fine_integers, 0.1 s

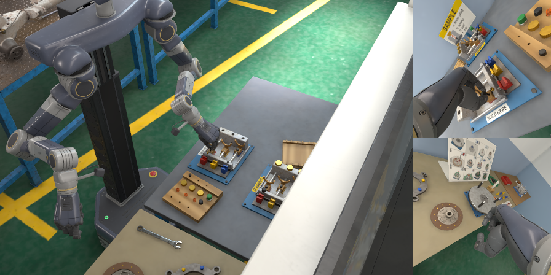R 355 -521 222, 0 0 -100, 67 -75 0, 10, tips 18 29 106, 18 65 108, 6 43 74, -10 40 66, -21 39 59. L 382 126 61, -1 21 -98, -100 -7 -1, 0, tips 13 -36 123, 17 -56 125, 6 -46 63, -10 -43 56, -22 -41 51. Base. Camera 1122 -849 1358, -43 55 -71, 80 60 -2
35537,-52132,22194,-29333,-11184,-67,1018,1757,2899,10631,1775,6511,10818,626,4322,7383,-955,4031,6551,-2134,3924,5924,38250,12602,6135,-21844,20323,2221,0,1332,-3604,12341,1670,-5555,12504,634,-4562,6266,-1003,-4299,5584,-2173,-4133,5120,0,0,0

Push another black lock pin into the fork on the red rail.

35572,-52116,22227,-29342,-11187,-51,1042,1755,2908,10630,1775,6504,10810,624,4338,7337,-958,4045,6555,-2065,3881,5932,38191,12593,6103,-21861,20376,2312,0,1732,-5204,11841,1970,-3955,11904,629,-4476,6329,-1015,-4333,5559,-2134,-4131,5121,6,11,-2
